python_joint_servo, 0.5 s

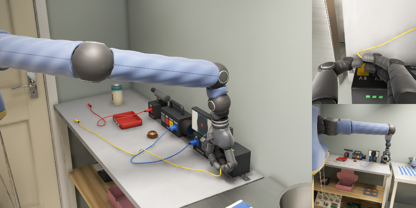R joints 106 75 -123 70 -69 9 6, 673 -887 48, 8 -1 -100, 18 98 0, 0, tips 0 -14 159, 15 4 160, -15 11 160. Torso joints 766. Camera -308 -1786 835, 56 74 -37, 79 -62 -3
arm.servo_j([1.842, 1.314, -2.151, 1.225, -1.210, 0.157, 0.104])
arm.gripper.move(0.000)
arm.move_thumb(0.000, -0.014, 0.159)
arm.move_index(0.015, 0.004, 0.160)
arm.move_middle(-0.015, 0.011, 0.160)
torso.move(0.766)

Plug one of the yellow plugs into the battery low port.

arm.servo_j([1.838, 1.316, -2.143, 1.225, -1.210, 0.155, 0.103])
arm.move_thumb(0.000, -0.005, 0.154)
arm.move_index(0.015, -0.003, 0.156)
arm.move_middle(-0.015, 0.004, 0.157)
